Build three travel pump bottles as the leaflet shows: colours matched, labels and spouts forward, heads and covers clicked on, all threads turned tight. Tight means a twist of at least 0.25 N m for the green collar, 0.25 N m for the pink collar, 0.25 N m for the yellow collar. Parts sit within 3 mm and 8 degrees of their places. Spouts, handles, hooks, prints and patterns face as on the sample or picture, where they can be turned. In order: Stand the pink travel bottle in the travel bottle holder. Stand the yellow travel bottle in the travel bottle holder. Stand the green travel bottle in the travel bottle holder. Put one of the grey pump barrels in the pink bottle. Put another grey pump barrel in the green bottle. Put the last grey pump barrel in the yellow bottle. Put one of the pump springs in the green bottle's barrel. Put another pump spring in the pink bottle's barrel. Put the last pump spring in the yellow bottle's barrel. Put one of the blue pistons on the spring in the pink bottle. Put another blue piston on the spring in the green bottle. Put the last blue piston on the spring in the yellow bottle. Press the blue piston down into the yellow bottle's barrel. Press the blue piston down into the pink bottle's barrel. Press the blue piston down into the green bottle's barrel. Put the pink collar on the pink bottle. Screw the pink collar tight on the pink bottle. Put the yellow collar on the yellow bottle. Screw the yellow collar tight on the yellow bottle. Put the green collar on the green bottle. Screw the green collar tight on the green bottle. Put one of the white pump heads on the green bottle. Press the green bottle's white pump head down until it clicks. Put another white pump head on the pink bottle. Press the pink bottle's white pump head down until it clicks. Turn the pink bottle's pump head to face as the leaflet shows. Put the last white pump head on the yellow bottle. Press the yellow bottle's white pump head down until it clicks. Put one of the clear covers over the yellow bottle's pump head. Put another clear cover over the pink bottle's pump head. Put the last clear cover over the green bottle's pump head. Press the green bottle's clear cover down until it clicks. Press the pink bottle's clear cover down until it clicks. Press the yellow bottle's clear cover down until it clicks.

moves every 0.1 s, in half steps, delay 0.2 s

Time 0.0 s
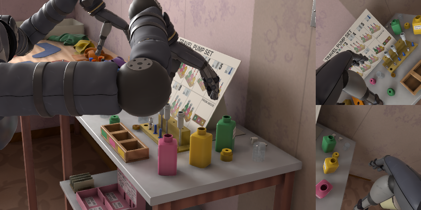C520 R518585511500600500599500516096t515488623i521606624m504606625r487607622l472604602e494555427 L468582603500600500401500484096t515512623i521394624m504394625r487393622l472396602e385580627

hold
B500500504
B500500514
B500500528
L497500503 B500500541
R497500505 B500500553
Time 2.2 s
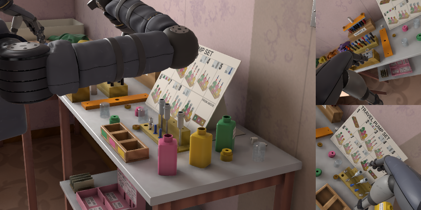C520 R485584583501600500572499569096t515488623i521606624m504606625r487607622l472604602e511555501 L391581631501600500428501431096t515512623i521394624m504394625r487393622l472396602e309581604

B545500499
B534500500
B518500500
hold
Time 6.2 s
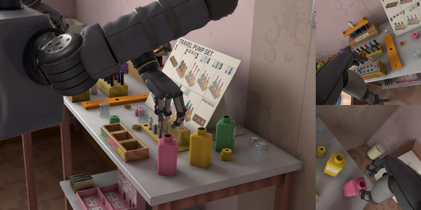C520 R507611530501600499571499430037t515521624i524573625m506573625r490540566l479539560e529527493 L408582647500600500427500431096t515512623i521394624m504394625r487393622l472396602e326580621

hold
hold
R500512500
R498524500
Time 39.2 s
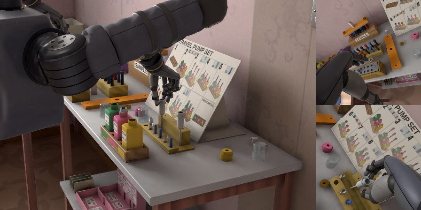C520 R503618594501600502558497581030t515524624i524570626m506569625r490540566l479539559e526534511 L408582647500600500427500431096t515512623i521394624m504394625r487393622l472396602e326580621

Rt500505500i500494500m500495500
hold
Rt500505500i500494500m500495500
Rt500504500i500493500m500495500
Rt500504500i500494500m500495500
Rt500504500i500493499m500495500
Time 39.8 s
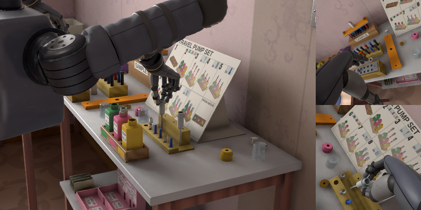C520 R503618594501600502558497581020t515529624i524564626m506564625r490540566l479539559e526534511 L408582647500600500427500431096t515512623i521394624m504394625r487393622l472396602e326580621

Rt500501500i500498499m500499500
Rt501505499i499497499m500498499r500500499l500500499
Rt501508497i499497499m500498498r500500497l500500497
Rm500497498
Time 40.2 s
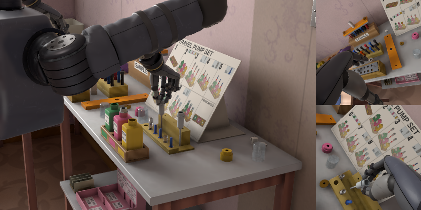C520 R503618594501600502558497581013t515530625i524558626m506560626r490540566l479539559e526534511 L408582647500600500427500431096t515512623i521394624m504394625r487393622l472396602e326580621

R498490500t501508498i499495499m500495498r500500497l501500497
R496470499r500500497
R484448496l501501498
R464432488r500500497l500501498
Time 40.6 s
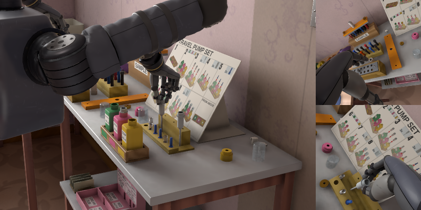C520 R503616594501600502558497581012t515532624i524558626m506560625r490540562l479539556e526532510 L408582647500600500427500431096t515512623i521394624m504394625r487393622l472396602e326580621

R445426485
R434430482e471446501
R427438479r500501499l500501499e466446504
R422444478
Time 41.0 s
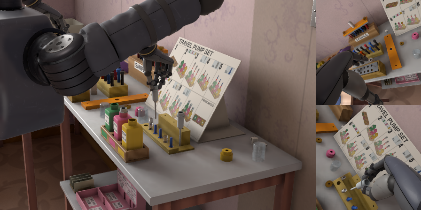C520 R496604592501600503558497581012t515532624i524558626m506560626r490540559l479540554e524525509 L408582647500600500427500431096t515512623i521394624m504394625r487393622l472396602e326580621

R418450477
R416456476r500501499l500500499
R424470478
R442490484
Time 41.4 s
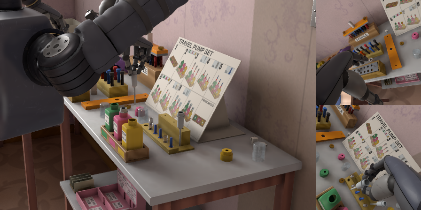C520 R479591588502600503558497581012t515532624i524558626m506560626r490541558l478541553e516514511 L408582647500600500427500431096t515512623i521394624m504394625r487393622l472396602e326580621

R467502490
R487504497
hold
R502500500
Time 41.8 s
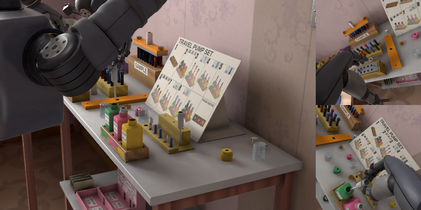C520 R467588584502600503558497581012t515532624i524558626m506560626r490541558l478541552e510510515 L408582647500600500427500431096t515512623i521394624m504394625r487393622l472396602e326580621

hold
R502512500500498502500
R504534501503498503500
R505556503503500503500
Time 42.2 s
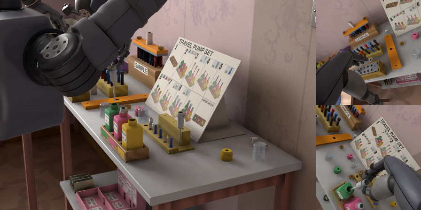C520 R466588584501600502558497581012t515532624i524558626m506560626r490542558l478541552e510510515 L408582647500600500427500431096t515512623i521394624m504394625r487393622l472396602e326580621

R502572501e506532532
R500572500e501532535
R500558500e503530528
R500546500e503526522
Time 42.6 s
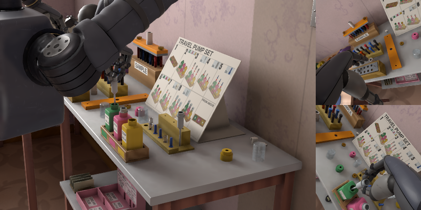C520 R467601584499600504558497581012t515532624i524558626m506560626r490542558l478541552e512518521 L408582647500600500427500431096t515512623i521394624m504394625r487393622l472396602e326580621

R501540498e502524518
R500538498e499522519
R500538500
R500528502
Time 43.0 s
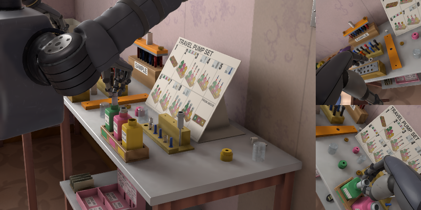C520 R467610584499600504558497581012t515532624i524558626m506560626r490542558l478541552e512522525 L408582647500600500427500431096t515512623i521394624m504394625r487393622l472396602e326580621

hold
R500502498
hold
hold
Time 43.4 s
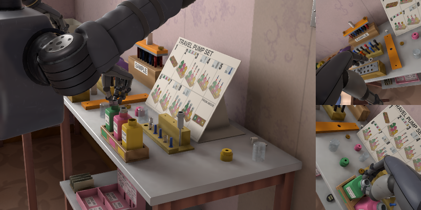C520 R467615584500600504558497581012t515532624i524558626m506560625r490542558l478541552e512525527 L408582647500600500427500431096t515512623i521394624m504394625r487393622l472396602e326580621

Rt500504499i500498499m500498499
Rt501500500i500499500m500500501
Rt500498500i500502500m500502500
Rt500497500i499503500m500503500
Rt500496500i499504500m500504500
Rt500492500i500512500m500508500r500500502l500500502
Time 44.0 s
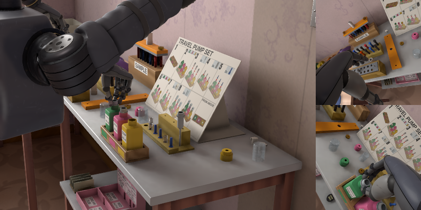C520 R467615584500600504558497581015t515530624i524559626m506561626r490542558l478541552e512525527 L408582647500600500427500431096t515512623i521394624m504394625r487393622l472396602e326580621

Rt500494500i500512499r500498503
Rt500498500i500506499r500499506l501498505
hold
Ri500498500l500500503
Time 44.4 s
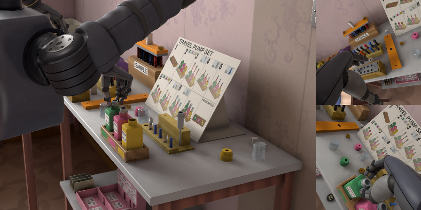C520 R467616584500600504558497581032t515523624i523571625m506569626r490540560l478541554e512526527 L408582647500600500427500431096t515512623i521394624m504394625r487393622l472396602e326580621

R504490499r500500502l500500502
R510472498r500500502l500500502
R532468488500502500500
R566480475500506500500
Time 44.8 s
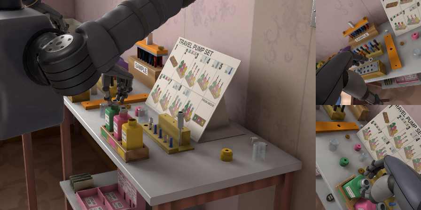C520 R468614584500600504558497581030t515524624i523569625m506570626r490540565l478539558e512525527 L408582647500600500427500431096t515512623i521394624m504394625r487393622l472396602e326580621

R593492466500510500500
R602496464500510498500
R600498464498510499500e538498414
R598500463498510499500e530500416
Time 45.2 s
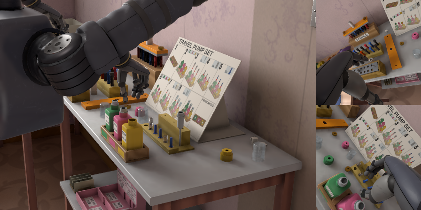C520 R483610579500600504562497578030t515524624i523569625m506570626r490540566l478539559e520522514 L408582647500600500427500431096t515512623i521394624m504394625r487393622l472396602e326580621

R598502463500510498500e528506417
R598504465500510498500e532526416
R589504469500510498500e530538424
R570508474500508498500e522538441
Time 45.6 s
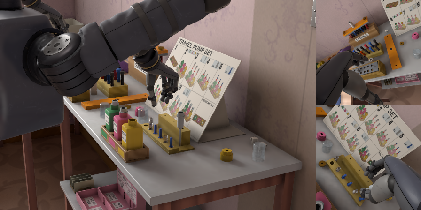C520 R504611571501600503568497574030t515524624i523569625m506570626r490540566l478539559e527523496 L408582647500600500427500431096t515512623i521394624m504394625r487393622l472396602e326580621

R542506485e514526464
R516502496e506512484
Re502504500
hold
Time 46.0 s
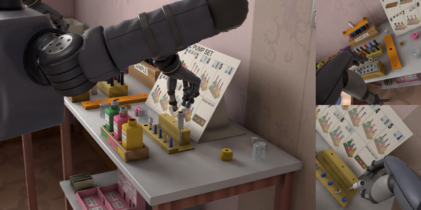C520 R517612566502600503571497571030t515524624i523569625m506570626r490540566l478539559e532530482 L408582647500600500427500431096t515512623i521394624m504394625r487393622l472396602e326580621

hold
R500512498
R500522498
R500528500
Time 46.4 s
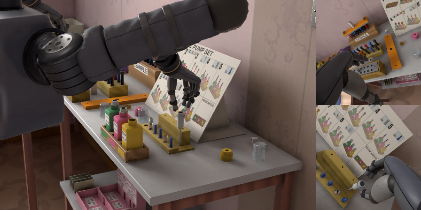C520 R517612567502600503571497571030t515524624i523569625m506570626r490540566l478539559e533531482 L408582647500600500427500431096t515512623i521394624m504394625r487393622l472396602e326580621

R500526500500502500500
R500514500
R500504500
hold
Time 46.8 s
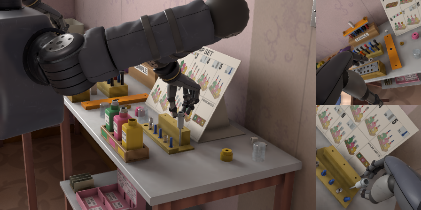C520 R517618566502600502571497570030t515524624i523569625m506570626r490540566l478539559e534534484 L408582647500600500427500431096t515512623i521394624m504394625r487393622l472396602e326580621

hold
Rt500505500i501496500m500494500
hold
Rt500505500i500496500m500494500
Rt500504500i500496500m500494500
Rt500504500i500496500m500494500
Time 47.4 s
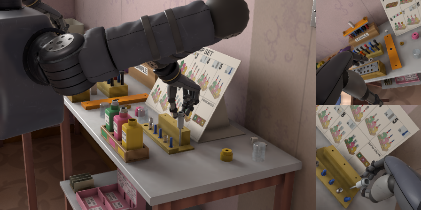C520 R517618566502600502571497570023t515527624i524566625m506565626r490540566l478539559e534534484 L408582647500600500427500431096t515512623i521394624m504394625r487393622l472396602e326580621

Rt500504500i500496500m500494499
Rt500499500i500496500m500499499
Ri500495500
Ri500495500
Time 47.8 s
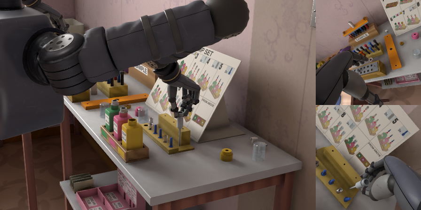C520 R517618566502600502571497570015t515531625i524561625m507560626r490540566l478539559e534534484 L408582647500600500427500431096t515512623i521394624m504394625r487393622l472396602e326580621

Rt500501500i500495500
Rt500505499i499499500m500499500
Rt501510498i499499499m500497499r500500498l501500498
R498490499i499498499r500500497
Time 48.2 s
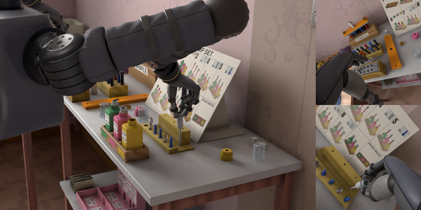C520 R517618566502600502571497570014t515528625i524557626m507559625r490540566l478539559e534534484 L408582647500600500427500431096t515512623i521394624m504394625r487393622l472396602e326580621

R495472497500502500500t501507499i499496499l501500497
R484448494500512500500t501505499m499496499r500500497
R466430486498524500500l500500498e478450512
R448426480498536500500t501506498r500501498l500501498e472440528
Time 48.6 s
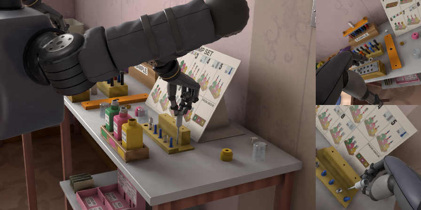C520 R516615566502600502572497570012t515531625i524558626m507560625r490540563l479539557e533533483 L408582647500600500427500431096t515512623i521394624m504394625r487393622l472396602e326580621

R436430475498544500500t501507498i499496498r500501498e465438542
R429436472500550500500t501508498i499495498m500496498l500501498e458438556
R424444470500554500500r499501498e450440564
R421450466498558500500e443444568
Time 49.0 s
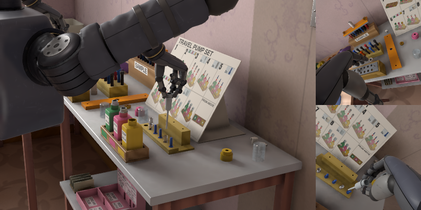C520 R507600562502600502586497550012t515531625i524558626m506559626r491541560l479540554e528521488 L408582647500600500427500431096t515512623i521394624m504394625r487393622l472396602e326580621

R417456467498558500500r500501498e437448569
R427470471498552500500e443460562
R445490479498540500500e457476550
R467502485498526500500
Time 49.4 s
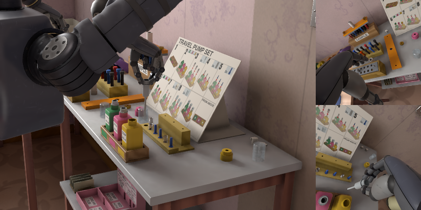C520 R490589555503600501599497511012t515531625i524557626m506558625r490542558l479541553e516509501 L408582647500600500427500431096t515512623i521394624m504394625r487393622l472396602e326580621

hold
R498502499t500506499i500497499m500497499
R500500500r500500501
Rl500500501
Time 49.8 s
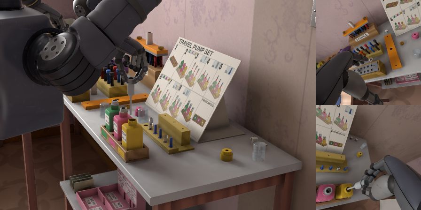C520 R482588552504600500600496491012t515531625i524557626m506558625r490542558l479541553e510505509 L408582647500600500427500431096t515512623i521394624m504394625r487393622l472396602e326580621

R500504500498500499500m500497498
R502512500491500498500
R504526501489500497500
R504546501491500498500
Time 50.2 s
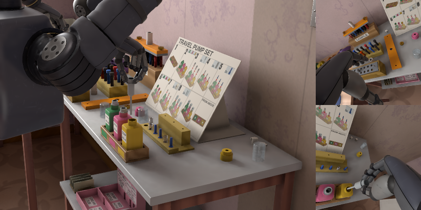C520 R482588552504600499600496491012t515531625i524557626m506559626r490542559l478541554e510506510 L408582647500600500427500431096t515512623i521394624m504394625r487393622l472396602e326580621

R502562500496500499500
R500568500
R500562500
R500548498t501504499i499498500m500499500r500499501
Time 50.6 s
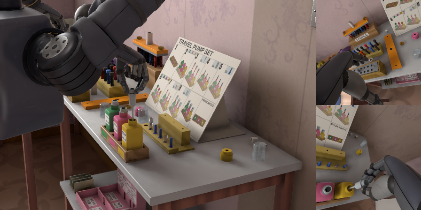C520 R483597552505600492599494491011t515532625i524557625m506558625r490542559l478541554e509510517 L408582647500600500427500431096t515512623i521394624m504394625r487393622l472396602e326580621

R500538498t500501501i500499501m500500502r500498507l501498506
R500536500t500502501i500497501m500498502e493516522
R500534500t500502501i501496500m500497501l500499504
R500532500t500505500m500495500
